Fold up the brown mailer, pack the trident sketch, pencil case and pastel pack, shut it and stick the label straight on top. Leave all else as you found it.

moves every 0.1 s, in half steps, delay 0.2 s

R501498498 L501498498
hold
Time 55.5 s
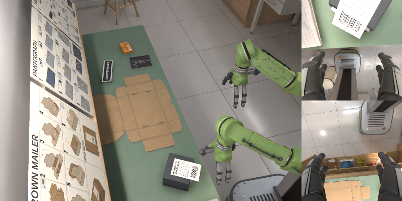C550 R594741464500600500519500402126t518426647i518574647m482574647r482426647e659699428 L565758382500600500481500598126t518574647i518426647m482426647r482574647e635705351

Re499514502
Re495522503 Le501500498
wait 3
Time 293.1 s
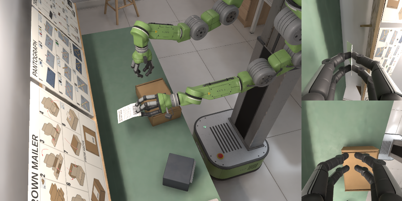C550 R487744503500600500592500539013t518486646i518514647m482514646r482486646e554701537 L484740445403518483482402497000t518505646i518494646m482495645r482506646e618706467

L525506587501488496500
R501496498500500500500 L536506599500488494500
L545512591498488496500
R502498501 L549504581500488500500
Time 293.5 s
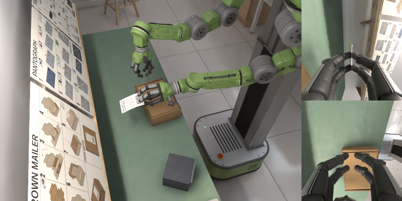C550 R487744503500600500592500539013t518486646i518514647m482514646r482486646e554701537 L490742463405519475481402495000t518505646i518494646m482495645r482506646e623709470

L554504575500488500500
L555506568500490500500
L556506558500492500500
L553504548500492500500
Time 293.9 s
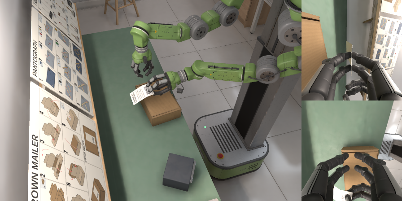C550 R487744503500600500592500539013t518486646i518514647m482514646r482486646e554701537 L500743476407520468481402494000t518505646i518494646m482495645r482506646e628711471

L551504541500492500500
L544504535500494500500
L538504527500496500500
L528502519
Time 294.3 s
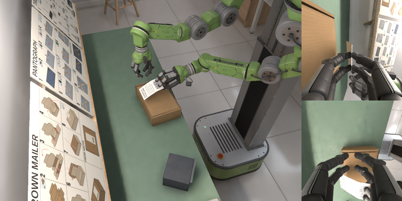C550 R487744503500600500592500539013t518486646i518514647m482514646r482486646e554701537 L511745486409521464480402492000t518505646i518494646m482495645r482506646e631711470

L521500513499498502500
L513500506
L506498502
hold
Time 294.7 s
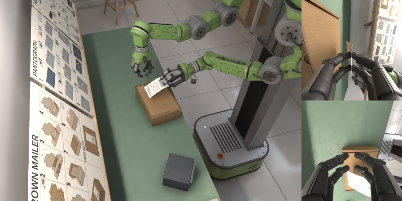C550 R487744503500600500592500539013t518486646i518514647m482514646r482486646e554701537 L515745488410521462481402492000t518505646i518494646m482495645r482506646e633711470

L502498501
hold
hold
hold
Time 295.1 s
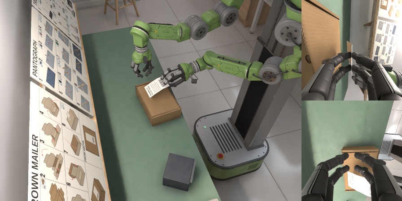C550 R487744503500600500592500539013t518486646i518514647m482514646r482486646e554701537 L515745488410521462481402492000t518505646i518494646m482495645r482506646e633711470

hold
L501498498
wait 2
L503500500
hold
R509498487 L500510500500498500500
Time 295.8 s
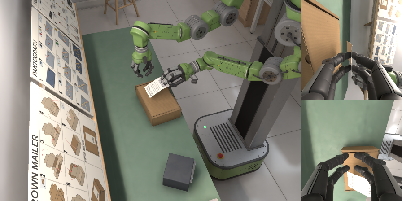C550 R487744503500600500592500539013t518486646i518514647m482514646r482486646e554701537 L515745488410521462481402492000t518505646i518494646m482495645r482506646e633711470

R518498460 L498526499
R525498440 L497540497
R527500434 L495544496
R528506437 L497538497503500497500
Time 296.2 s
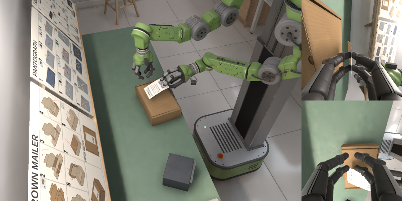C550 R490744494500600501592500539013t518486646i518514647m482514646r482486646e554700534 L514751488410521461481402492000t518505646i518494646m482495645r482506646e631713471

R526518446 L501526498504500493500
R523524454 L504516501505500488500
R521528457 L504512501506500487500
R517536467 L503508503505500488500
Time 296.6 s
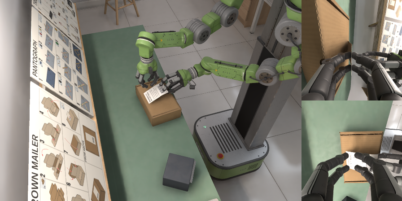C550 R494747484500600501592500539013t518486646i518514647m482514646r482486646e556701528 L514756487411525462477403490000t518505646i518494646m482495645r482506646e630714471

R511552483
R504558498
R502548504 L502498501
R502536504
